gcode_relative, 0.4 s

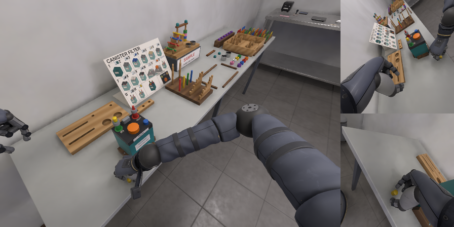R 370 134 17, 0 0 -100, 26 97 0, 17, tips 15 24 124, 15 70 125, 7 43 74, -10 40 66, -22 39 60. L 384 370 292, 0 -1 -100, -85 53 -1, 13, tips 15 -28 124, 15 -67 126, 7 -44 74, -10 -40 66, -22 -39 60. Base. Head -6 46. Camera 131 -8 623, 69 -7 -72, -10 -99 0

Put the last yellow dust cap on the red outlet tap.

T1 G91 G1 X0.0 Y0.0 Z0.0 A0.0 B0.0 C0.0 S7.7
T1 M100 (thumb) 0.1 5.1 0.0
T1 M100 (index) 0.2 -5.1 0.1
